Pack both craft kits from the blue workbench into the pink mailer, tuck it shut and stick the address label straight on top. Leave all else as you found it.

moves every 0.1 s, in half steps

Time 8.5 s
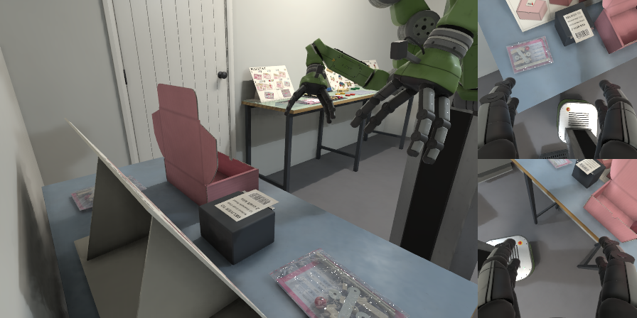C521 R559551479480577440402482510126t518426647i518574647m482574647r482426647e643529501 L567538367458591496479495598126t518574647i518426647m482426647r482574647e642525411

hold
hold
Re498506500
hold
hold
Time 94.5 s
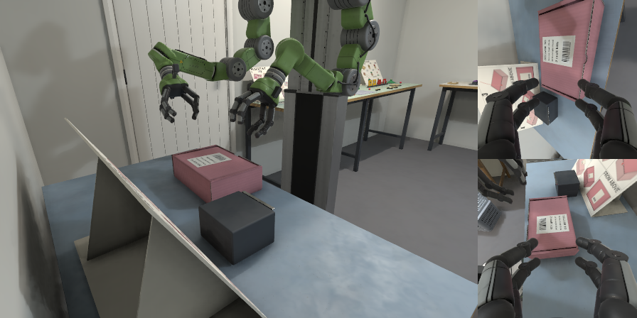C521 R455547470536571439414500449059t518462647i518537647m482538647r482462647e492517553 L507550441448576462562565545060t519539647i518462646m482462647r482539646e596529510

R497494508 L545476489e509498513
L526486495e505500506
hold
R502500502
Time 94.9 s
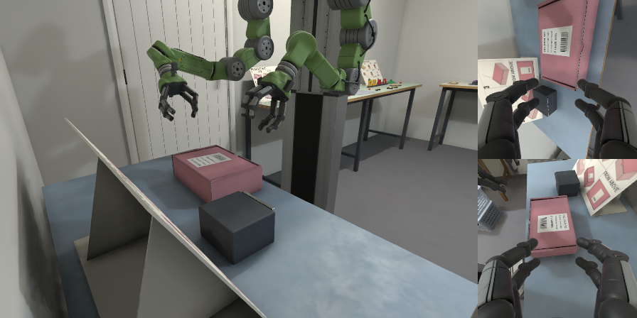C521 R454546471537571440414500448059t518462647i518538647m482538647r482462647e492517553 L513547439448577462562564545060t519539646i518462646m482462647r482538646e598529512

hold
hold
hold
hold
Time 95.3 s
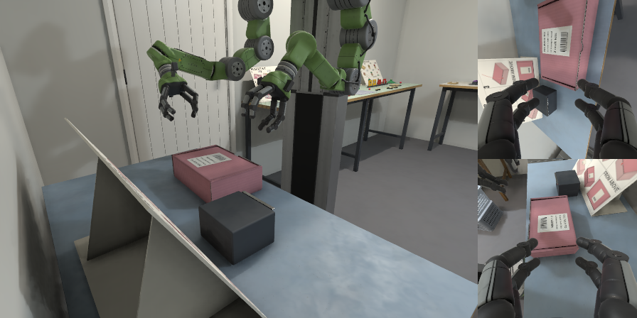C521 R454546471537571440414500448059t518462647i518538647m482538647r482462647e492517553 L513547439448577462562564545060t519539646i518462646m482462647r482538646e598529512

hold
hold
hold
hold
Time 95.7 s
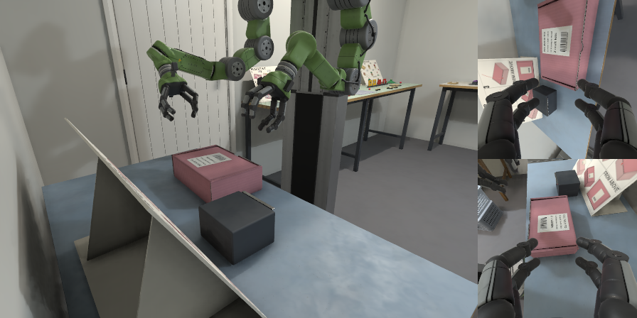C521 R454546471537571440414500448059t518462647i518538647m482538647r482462647e492517553 L513547439448577462562564545060t519539646i518462646m482462647r482538646e598529512

done
